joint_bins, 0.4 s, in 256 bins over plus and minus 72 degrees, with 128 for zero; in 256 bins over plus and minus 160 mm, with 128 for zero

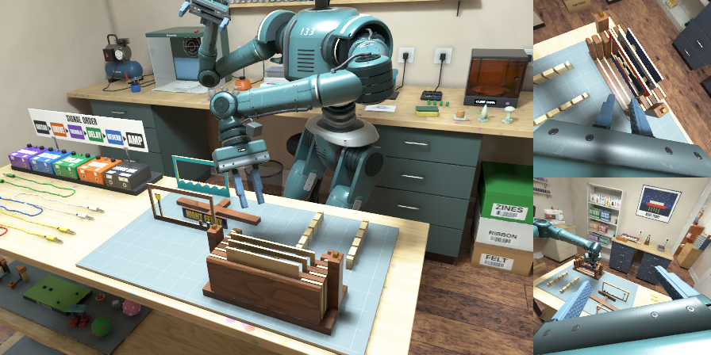R joints 55 37 -3 139 -99 83 -4, 375 -115 1302, 58 78 -23, 79 -46 41, 110. L joints 92 54 -101 95 -117 99 125, 497 406 984, 6 54 -84, 99 -11 0, 26. Torso joints 434. Base. Camera 787 1057 1402, -40 -79 -46, -88 48 -6

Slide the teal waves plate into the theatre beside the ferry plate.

128 128 128 128 128 128 128 255 128 126 127 152 117 118 110 61 128 128 128 128
